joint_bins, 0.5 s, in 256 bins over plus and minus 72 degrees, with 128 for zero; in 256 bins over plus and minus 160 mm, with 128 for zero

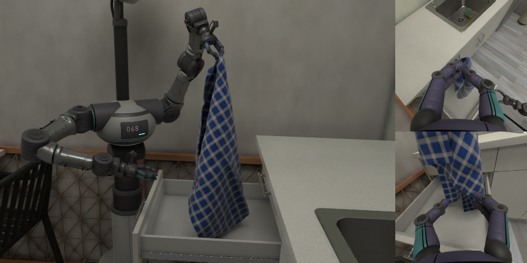R joints 83 53 76 118 4 -4 -14, 341 -19 891, 32 92 -24, 94 -34 -7, 33, tips 0 -23 96, 8 22 97, -8 22 97. L joints 156 18 66 42 109 95 -70, 383 199 1283, 72 12 -68, 8 -99 -9, 0, tips 0 5 96, 8 -2 97, -8 -2 97. Torso joints 239. Camera 1380 -451 1382, -83 48 -29, 49 87 2

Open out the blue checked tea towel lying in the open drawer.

127 128 129 128 128 128 127 104 128 128 128 128 128 128 128 128 128 128 129 128 131 128 127 129 0 128 128 128 128 128 128 128 128 128 136
